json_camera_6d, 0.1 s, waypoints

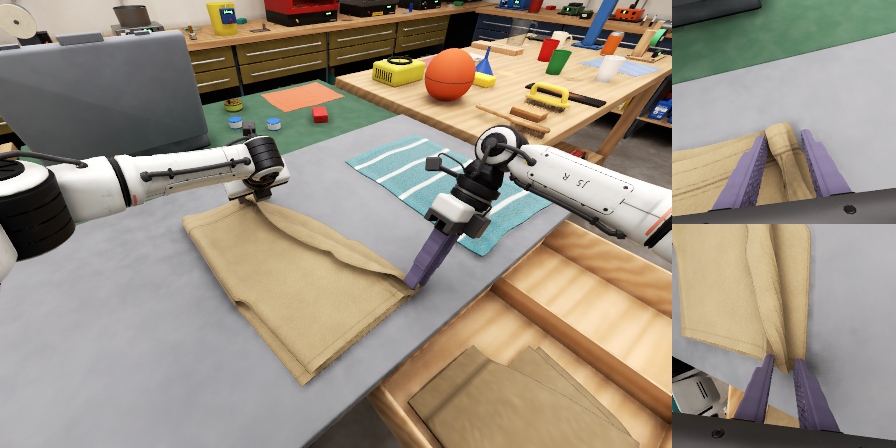R 152 102 538, -40 84 38, 70 1 71, 26. L -214 -73 728, -34 14 93, 86 -34 37, 44. Base. Head 6 43. Camera 1323, 0 -73 -68
{"right": {"position": [0.152, 0.102, 0.538], "rotation": [-0.592, -0.547, 0.591, 0.702, 0.010, 0.712], "gripper": 0.026}, "left": {"position": [-0.214, -0.073, 0.728], "rotation": [-0.372, -0.928, 0.007, 0.863, -0.343, 0.371], "gripper": 0.044}, "base": [0.000, 0.000, 0.000], "head": [0.098, 0.750]}

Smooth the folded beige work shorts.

{"right": {"position": [0.175, 0.085, 0.559], "rotation": [-0.592, -0.550, 0.589, 0.782, -0.214, 0.585], "gripper": 0.026}, "left": {"position": [-0.173, -0.084, 0.741], "rotation": [-0.279, -0.960, -0.006, 0.918, -0.268, 0.293], "gripper": 0.044}, "base": [0.000, 0.000, 0.000], "head": [0.114, 0.750]}
